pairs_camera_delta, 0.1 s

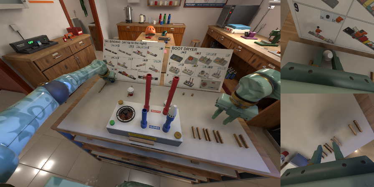R 373 119 437, -2 72 69, 77 45 -46, 34. L -233 -117 775, 10 23 97, 98 13 -13, 27. Base. Camera 494, 0 -72 -70

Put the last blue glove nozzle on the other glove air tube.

R: position x=+0 y=+0 z=+0 | L: position x=+0 y=-1 z=-2 rotation rx=+0.1 ry=+0.0 rz=+0.0 grip=-27 | base forward=+0 left=+0 turn_left=+0.0
